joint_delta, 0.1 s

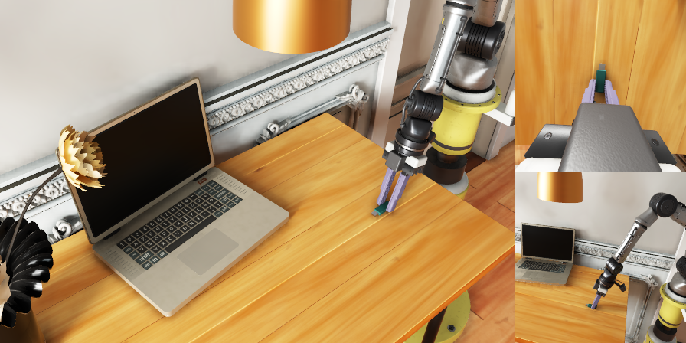R joints -17 9 51 98 -31 9 46, 388 100 782, 26 0 -96, 1 -100 0, 17. Camera 1162 622 1628, -47 -60 -65, -79 62 0

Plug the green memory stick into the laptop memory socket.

R527526410557555501419483
